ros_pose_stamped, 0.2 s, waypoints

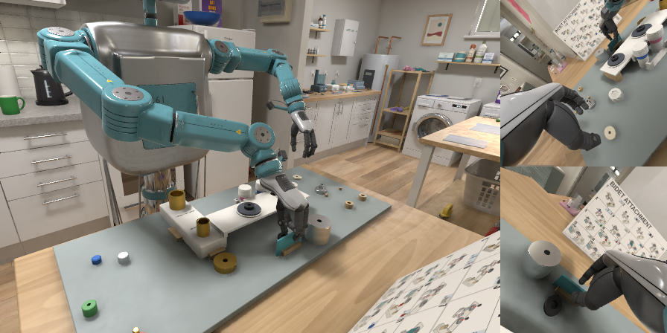R 614 4 62, 9 -1 -100, 99 -15 9, 10, tips 15 29 124, 15 64 125, 6 44 74. L 397 342 122, 2 0 -100, -97 26 -2, 52, tips 15 -13 124, 24 -80 125, 6 -80 126. Base. Camera 898 -439 436, -63 67 -39, 71 70 5
right_pose: {position: {x: 0.6142, y: 0.0041, z: 0.0615}, orientation: {x: 0.757, y: 0.652, z: 0.030, w: 0.032}}
right_gripper: {position: 0.0096}
right_thumb: {thumb_x: 0.0154, thumb_y: 0.0291, thumb_z: 0.1244}
right_index: {index_x: 0.0153, index_y: 0.0636, index_z: 0.1251}
right_middle: {middle_x: 0.0062, middle_y: 0.0438, middle_z: 0.0743}
left_pose: {position: {x: 0.3967, y: 0.3419, z: 0.1219}, orientation: {x: -0.609, y: 0.793, z: -0.007, w: 0.005}}
left_gripper: {position: 0.0518}
left_thumb: {thumb_x: 0.0154, thumb_y: -0.0133, thumb_z: 0.1245}
left_index: {index_x: 0.0241, index_y: -0.0800, index_z: 0.1254}
left_middle: {middle_x: 0.0064, middle_y: -0.0802, middle_z: 0.1258}
base: {forward: 0.0000, left: 0.0000, turn_left: 0.000}

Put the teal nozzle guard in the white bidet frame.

right_pose: {position: {x: 0.6143, y: 0.0039, z: 0.0597}, orientation: {x: 0.757, y: 0.652, z: 0.030, w: 0.033}}
right_gripper: {position: 0.0100}
right_thumb: {thumb_x: 0.0154, thumb_y: 0.0289, thumb_z: 0.1244}
right_index: {index_x: 0.0155, index_y: 0.0646, index_z: 0.1252}
right_middle: {middle_x: 0.0061, middle_y: 0.0437, middle_z: 0.0739}
left_pose: {position: {x: 0.3965, y: 0.3417, z: 0.1221}, orientation: {x: -0.609, y: 0.793, z: -0.007, w: 0.005}}
left_gripper: {position: 0.0522}
left_thumb: {thumb_x: 0.0155, thumb_y: -0.0134, thumb_z: 0.1245}
left_index: {index_x: 0.0240, index_y: -0.0801, index_z: 0.1254}
left_middle: {middle_x: 0.0063, middle_y: -0.0802, middle_z: 0.1257}
base: {forward: 0.0000, left: 0.0001, turn_left: 0.000}
